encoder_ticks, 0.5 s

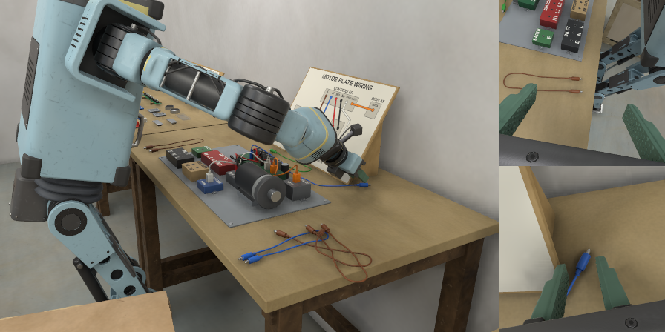R joints 78 56 -89 88 -150 27 59, 623 -346 42, 76 14 -64, 16 -99 -2, 32. L joints -26 55 63 130 124 -103 116, 209 380 251, 0 -70 -71, -100 -1 1, 99. Torso joints 479. Base. Camera -190 -1262 518, 43 83 -35, 89 -46 0
2937,2685,1039,3047,339,2356,2719,32,1755,2679,2760,3526,3460,881,3367,99,479,0,0,2048

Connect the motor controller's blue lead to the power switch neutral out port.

2930,2689,1050,3054,330,2359,2721,33,1756,2675,2765,3528,3461,878,3366,99,478,0,0,2049
